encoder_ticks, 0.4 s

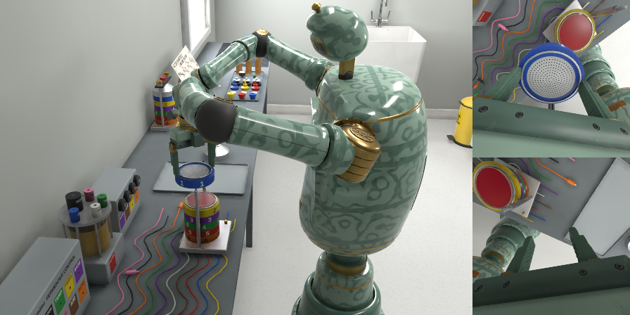R joints 117 39 -112 107 132 -92 50, 455 -172 275, 0 2 -100, 64 -77 -1, 58. L joints 117 20 -106 97 140 -99 49, 450 66 306, -1 3 -100, -80 -59 -1, 97. Torso joints 370. Base. Camera 199 1209 920, 10 -89 -45, -99 -11 -1
3381,2489,775,3260,3546,1004,2620,58,3378,2279,847,3150,3636,927,2604,97,370,0,0,2048

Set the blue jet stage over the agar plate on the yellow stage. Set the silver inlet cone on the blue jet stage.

3312,2609,729,3272,3428,1059,2630,58,3368,2134,860,3029,3653,928,2628,88,370,0,0,2048
